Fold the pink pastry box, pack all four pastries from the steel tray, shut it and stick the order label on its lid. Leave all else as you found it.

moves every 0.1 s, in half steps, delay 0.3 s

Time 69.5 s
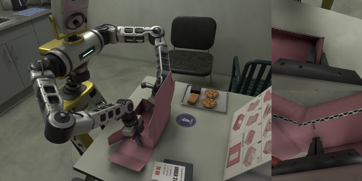C535 R496691413527596488541500591003e435616370 L505689475460590516542502591012e523606529

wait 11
L498538514519500527500
L498538514520500531500
L498540512518500531500
L500542513
hold
hold
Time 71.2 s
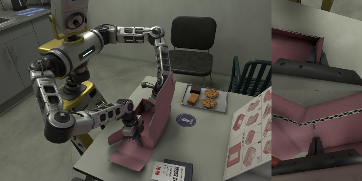C535 R496691413527596488541500591003e435616370 L505689475457589517542503591012e523606528

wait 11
L497542516
L494542519
hold
L494544519
hold
hold
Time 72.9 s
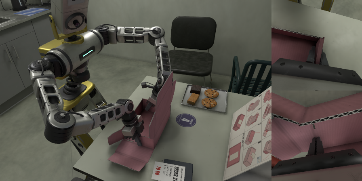C535 R496691413527596488541500591003e435616370 L505689475457589517541503591012e523606529

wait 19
R496518501501500502513
R496510501
hold
R501510496501500502500
hold
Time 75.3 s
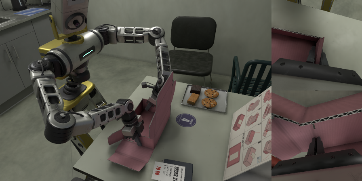C535 R496691414527596488541500591015e435616370 L505689475457589517542503591012e523606529

hold
hold
L492546519
L492548519
L490548518
hold
L490550518
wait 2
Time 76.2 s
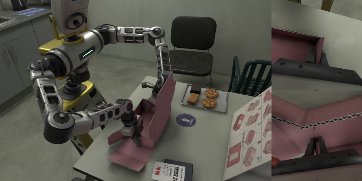C535 R495691414527596489541499591015e435616370 L505689475457589517542503591012e523606529

R505504497 L505504497499500502500
hold
R502504499500500500500 L500504500507500511500
hold
hold
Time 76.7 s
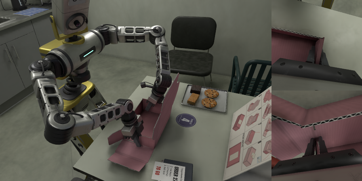C535 R495691414526596489541499591015e435616369 L506689475461591514542503591013e523605530

hold
R512492495
R519482493499502502500
R519480493
R507486496
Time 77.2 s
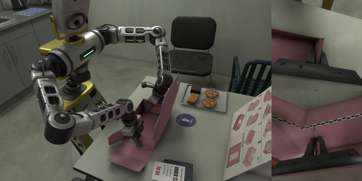C535 R495691414526596489541500591016e435616369 L506688474459590516542503591013e523605529

hold
hold
hold
R502502501500500500484
hold
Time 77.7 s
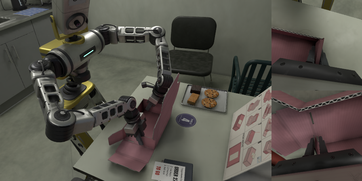C535 R498686412525596488542500591016e436613370 L506688474459590516541503591012e523605529

hold
hold
R499506502
R497510503
R495514503
R494518505
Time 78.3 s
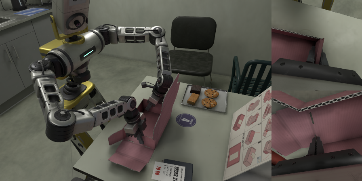C535 R498686412525596488542500591003e436613370 L506688474459590516541503591012e523605529

R494520505
R494518505
hold
hold
hold
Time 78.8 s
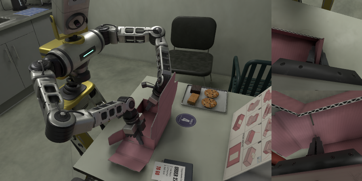C535 R498687413527595487543500590003e436614370 L506688474459590516541503591012e523605529

R497514503 L494502505509502511500
R495516503 L491498508514502517500
L492500506510502514500
L494506505506502508488
L497508503506502506500
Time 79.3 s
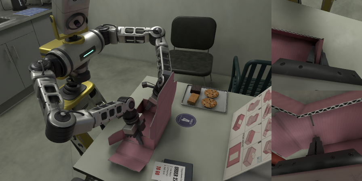C535 R497688413527595487543500590003e436614370 L506688475457589518541502591012e523606529

L497508503506502508500
L497508503
hold
hold
L496518505505500510505
L498528508506500514500
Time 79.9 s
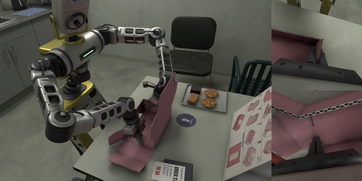C535 R497688413527595487543500590003e436614370 L505687475454586521542500591009e523606527

L498536508
L499542510507500512505
hold
hold
L497536511
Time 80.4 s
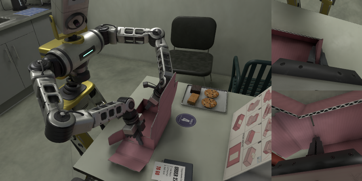C535 R497688413527595487543500590003e436614370 L505687475454586521542500591009e523607527

hold
hold
R497512503
hold
hold
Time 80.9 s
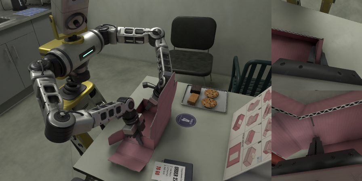C535 R497688413527595487543500590003e436615370 L505688475455587520542501591009e523607527

R497510503505498506518 L497536511509500517510
R497504503505498506524 L497538511509500517503
R500490500 L498536514
R502472499501500502496
R498444499502500507500
R489422503503500509495
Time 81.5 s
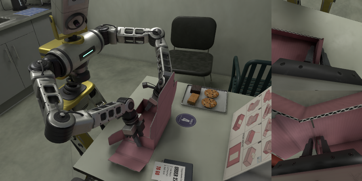C535 R496689413526596488542500591027e435615370 L505688475456588519542501591019e523607528

R469422512505500512500
R449436518506500514496
R431464527506500514500
R417490533505500512496
R412510534505500512500
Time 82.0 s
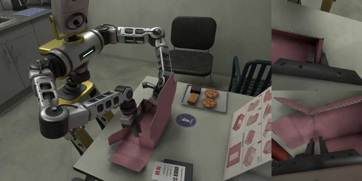C535 R492673415521597491542500591018e433607368 L505688475456588519542502591012e523607528

R419526532506500514500e483508493
R439554523506500514500
R462580516506500514491
R476594510506500514500
R489590497505500512500
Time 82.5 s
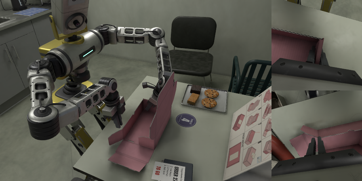C535 R470670423510599496542500591009e427606365 L505688475456588519542502591012e523607528

R499560454
R513526416
R539506420504500499500
R566500447507500498500
R580500478510500495500
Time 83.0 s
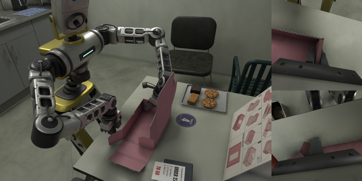C535 R464689424500600500542500591000e424615365 L505688475456588519542502591012e523607528

R585500503514500494500e536500511
R577500528517500499500e549504517
R567500549515500505500e561508525
R543504563511498518500
R525504568506498527500
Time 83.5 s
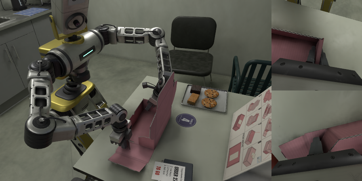C535 R477690410503600506542493591000e423613364 L505688475456588519542502591012e523607528

R506504564501498525500
R491504556494498519500
R483504541492498512500
R483502528492500506500
R491502516495500503500
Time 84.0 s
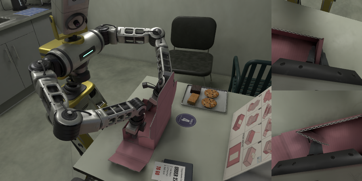C535 R489690425490598516542490590000e442616374 L505688475456588519542502591012e523607528

hold
R500504500
hold
R501502498500500500500
R505492489496500493500
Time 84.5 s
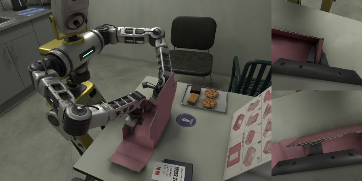C535 R485690433483598510542498591000e447616378 L505688475456588519542502591012e523607528

R512482481491500483500
R518476474488500478500
R518472470487500479500
R515458452491500487500
R511442436
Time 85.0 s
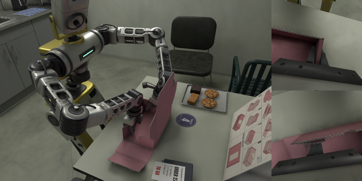C535 R486687431492600505542499591000e445614376 L506688475456588519542502591012e523607528

R498436432
R480442433502502501500
R461468428506506500500
R447494419511512499500e389492458
R441512413513516498500e382502468
